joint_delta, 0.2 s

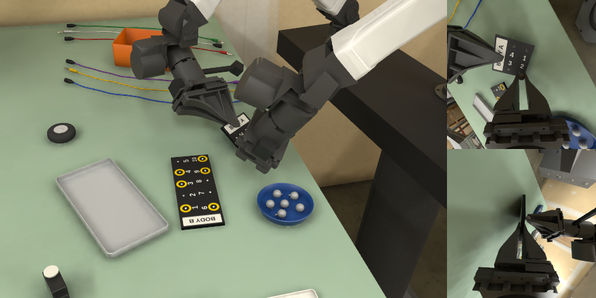R joints 12 53 73 50 30 -6, 449 -67 35, -16 85 -50, -25 46 85, 5. L joints 28 33 101 19 73 82, 440 -3 30, 24 -46 -86, -70 52 -48, 12. Camera 776 644 563, -32 -73 -60, -93 38 3

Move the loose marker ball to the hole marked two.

R500500500500500500495 L501500497500501501497
